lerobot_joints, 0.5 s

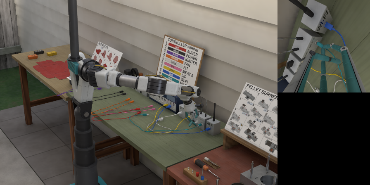R joints 100 64 -122 87 -95 44 24, 630 -387 47, 42 3 -91, -91 -6 -42, 30, tips 0 54 154, 6 0 199, -5 0 199. Torso joints 416. Base. Camera -908 -2318 1330, 46 80 -40, 87 -50 0
{"j1.pos": 100.3, "j2.pos": 64.0, "j3.pos": -121.9, "j4.pos": 87.4, "j5.pos": -95.2, "j6.pos": 43.9, "j7.pos": 23.7, "grip.pos": 17, "thumb_x.pos": 0.0, "thumb_y.pos": 53.6, "thumb_z.pos": 154.5, "index_x.pos": 5.6, "index_y.pos": 0.4, "index_z.pos": 198.7, "middle_x.pos": -4.7, "middle_y.pos": 0.5, "middle_z.pos": 198.8, "t1.pos": 416.3, "forward.pos": 0.0, "left.pos": 0.0, "turn_left.pos": 0.0}

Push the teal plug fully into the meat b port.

{"j1.pos": 99.6, "j2.pos": 62.1, "j3.pos": -121.0, "j4.pos": 84.4, "j5.pos": -93.4, "j6.pos": 43.9, "j7.pos": 22.0, "grip.pos": 15, "thumb_x.pos": 0.0, "thumb_y.pos": 53.2, "thumb_z.pos": 154.6, "index_x.pos": -0.4, "index_y.pos": 2.3, "index_z.pos": 196.8, "middle_x.pos": -0.7, "middle_y.pos": 1.5, "middle_z.pos": 197.0, "t1.pos": 416.3, "forward.pos": 0.1, "left.pos": 0.0, "turn_left.pos": 0.0}
